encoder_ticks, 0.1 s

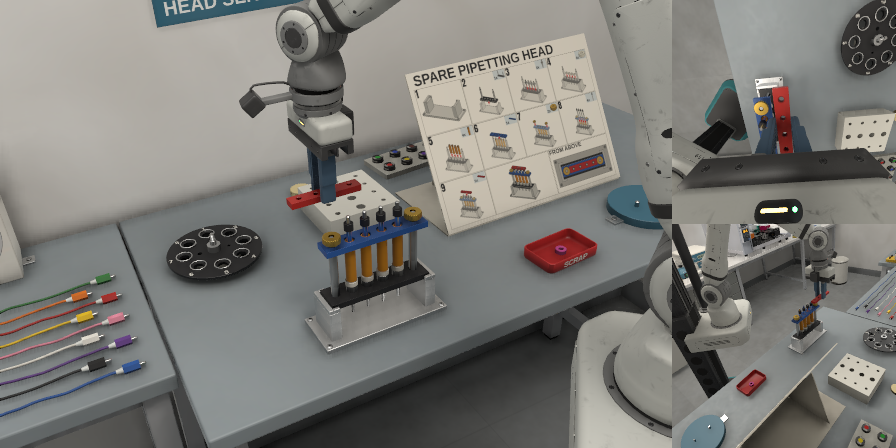R joints 16 17 107 0 55 -60, 526 -135 223, 1 0 -100, 69 -72 1, 19. Torso joints 484. Base. Camera 234 622 665, 29 -80 -52, -95 -31 -6
2232,2246,3265,2049,2673,1364,19,484,0,0,2048

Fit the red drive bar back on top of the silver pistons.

2262,2170,3348,2048,2670,1336,10,484,0,0,2048
